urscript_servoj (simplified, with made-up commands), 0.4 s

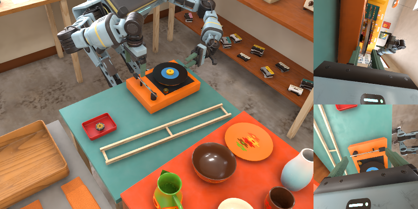R joints 149 57 -89 88 -77 113 138, 516 -386 223, 0 -1 -100, -97 24 0, 110. L joints 112 26 -96 78 6 42 -18, 574 -61 87, -7 -100 0, 1 0 100, 33. Torso joints 305. Camera 1231 -1097 1030, -44 54 -72, 75 66 3
right: servoj([2.5963, 0.9996, -1.5524, 1.5376, -1.3396, 1.9686, 2.4029])
right: rq_move(0)
left: servoj([1.9627, 0.4473, -1.6700, 1.3555, 0.1131, 0.7401, -0.3219])
left: rq_move(178)
set_torso([0.305])

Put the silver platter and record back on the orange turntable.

left: servoj([2.0819, 0.5473, -1.6910, 1.4268, 0.1373, 0.7774, -0.2378])
left: rq_move(42)
